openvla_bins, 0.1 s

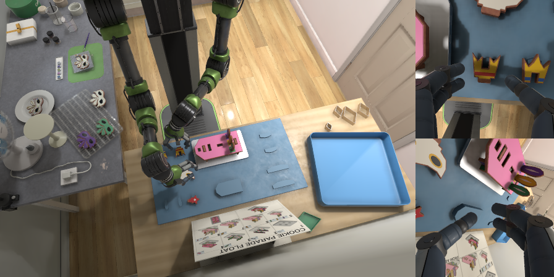R -66 143 1023, 63 -4 77, 33 -89 -32, 20, tips 0 -19 146, 12 18 146, -12 18 146. L -145 39 1181, 7 62 78, -97 22 -8, 55, tips 0 37 145, 12 -35 147, -12 -35 147. Base. Camera 1172, -1 -39 -92

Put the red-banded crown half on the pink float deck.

128 128 128 128 128 128 41 128 128 128 128 128 128 128 128 128 129 130 130 128 128 128 112 128 128 128 128 128 128 128 128 128 128 128 128
